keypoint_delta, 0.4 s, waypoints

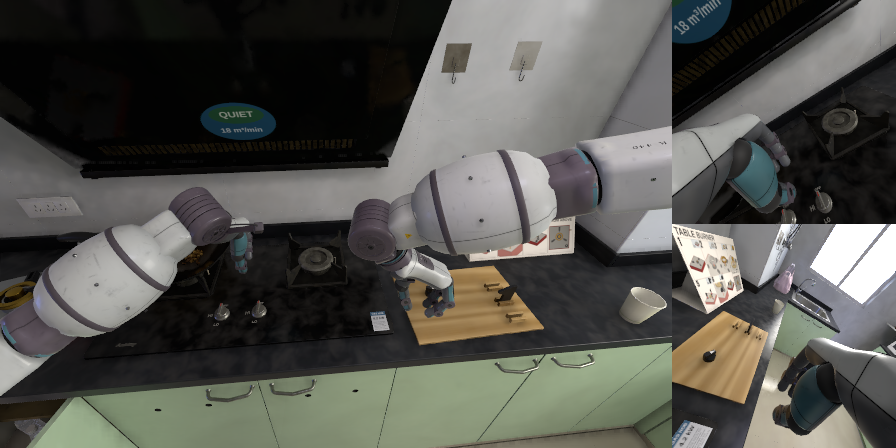R 185 526 419, 1 100 1, 100 -1 -7, 24, tips 21 36 153, 29 80 154, 5 80 155. L -240 525 559, 1 100 0, 13 0 -99, 28, tips 21 -34 153, 30 -82 155, 6 -82 154. Base. Head 4 36. Camera 1547, 0 59 81, 100 0 0

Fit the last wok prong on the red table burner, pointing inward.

R503501500494499501503499500t500500500i500500500m500501500 L503500500499499496497499505t500500500i500500500m500500500 B563437406
